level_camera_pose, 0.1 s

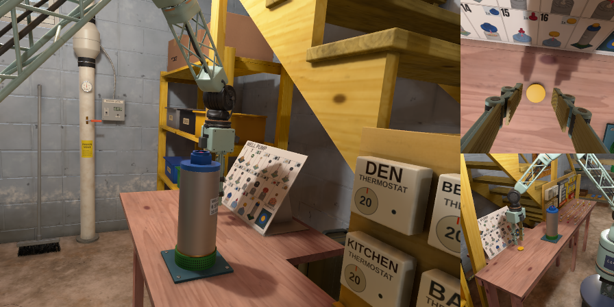R -39 304 988, 0 100 0, 40 0 -91, 60. Camera 386, 1 15 99, 100 -7 0
R490576497500600500540500409060

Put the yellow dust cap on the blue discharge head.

R489578496500600500540500409060
